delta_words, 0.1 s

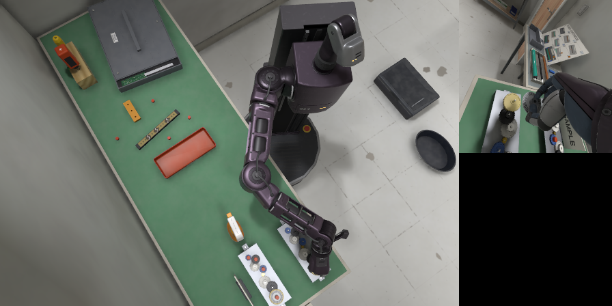R 297 1227 -70, 0 100 1, 7 1 -100, 4, tips 15 27 90, 15 49 91, 5 37 56, -8 35 50, -18 34 45. Base. Camera 2234, 0 97 25, 100 0 0

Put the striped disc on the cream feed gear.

R right 16 down 12 near 24 cw 5 close 4t500503499i501498499m500500500r500500500l500500500 B500500500
